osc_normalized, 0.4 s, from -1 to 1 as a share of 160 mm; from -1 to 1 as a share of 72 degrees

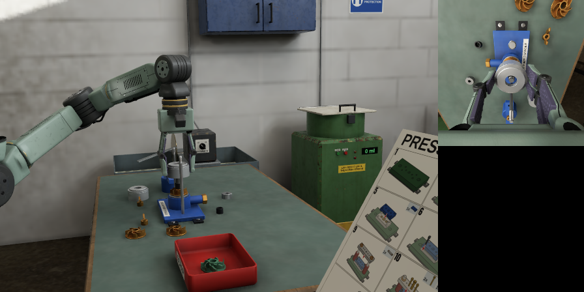R 695 -16 119, 0 1 -100, -100 -4 0, 57. Base. Camera 582 -1113 370, 19 96 -18, 98 -20 -3

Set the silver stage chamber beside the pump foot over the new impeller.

[0.000, -0.003, -0.155, 0.000, 0.000, 0.000, 0.21, 0.000, 0.000, 0.000]
